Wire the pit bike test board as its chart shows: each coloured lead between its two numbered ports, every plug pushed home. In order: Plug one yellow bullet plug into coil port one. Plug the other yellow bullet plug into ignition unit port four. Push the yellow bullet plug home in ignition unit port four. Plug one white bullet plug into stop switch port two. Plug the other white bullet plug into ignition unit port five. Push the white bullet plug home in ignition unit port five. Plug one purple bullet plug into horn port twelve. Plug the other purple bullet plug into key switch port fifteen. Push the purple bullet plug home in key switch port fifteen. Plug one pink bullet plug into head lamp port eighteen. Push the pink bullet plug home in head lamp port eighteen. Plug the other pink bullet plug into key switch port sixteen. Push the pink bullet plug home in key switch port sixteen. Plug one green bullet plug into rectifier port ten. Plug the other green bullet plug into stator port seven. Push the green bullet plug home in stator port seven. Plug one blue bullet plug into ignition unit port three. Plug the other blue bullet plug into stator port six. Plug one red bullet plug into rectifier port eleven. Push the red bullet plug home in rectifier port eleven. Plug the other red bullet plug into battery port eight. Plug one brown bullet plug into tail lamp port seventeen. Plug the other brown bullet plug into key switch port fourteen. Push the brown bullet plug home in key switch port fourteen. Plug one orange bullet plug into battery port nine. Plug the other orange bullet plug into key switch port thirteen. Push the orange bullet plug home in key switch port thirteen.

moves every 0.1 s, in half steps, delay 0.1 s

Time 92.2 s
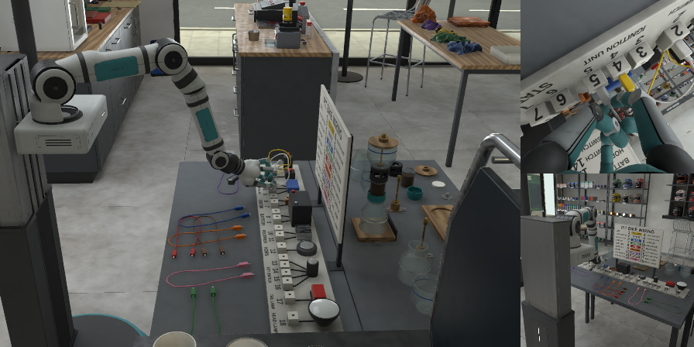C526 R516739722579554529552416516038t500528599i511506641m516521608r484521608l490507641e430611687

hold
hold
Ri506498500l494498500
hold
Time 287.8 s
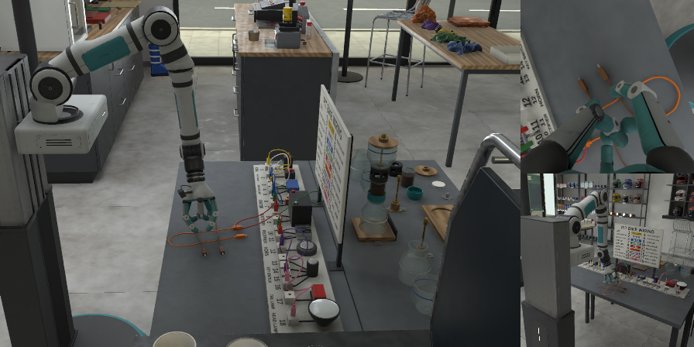C526 R457739638514588454477548584038t500528600i519494647m516521608r484521608l481494647e429583663

hold
hold
hold
R501506487
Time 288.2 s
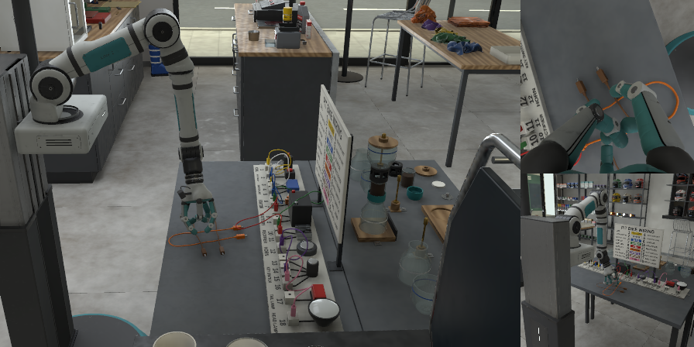C526 R457739638514586452475550583039t500528599i519494647m516521608r484521608l481494647e430585664

R504516473502502499500
R508526461
R510534457
R507536467
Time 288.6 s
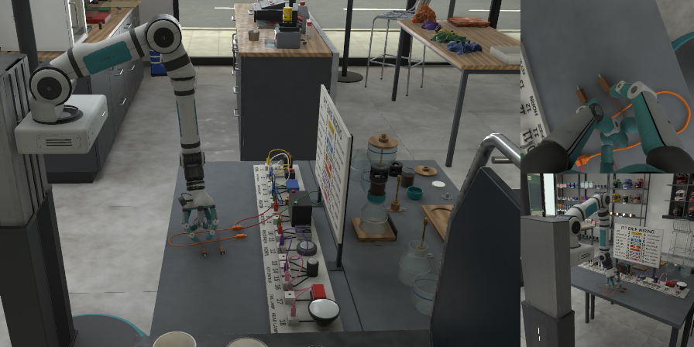C526 R458744632514587452476550583039t500528600i519494647m516521608r484521608l481494647e432588660

R504532481
R501524490
R499514496500502500500
R499506498
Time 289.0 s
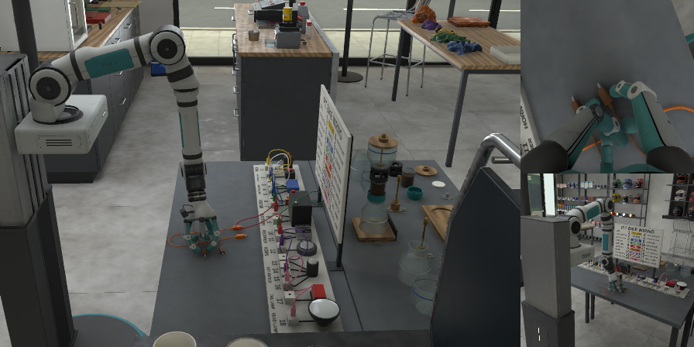C526 R459750628514587452476550583039t500528599i519494647m516521608r484521608l481494647e435595657

R499500498500500500500
R497498499
hold
Ri494502500l506502500
Ri488504493l512504493
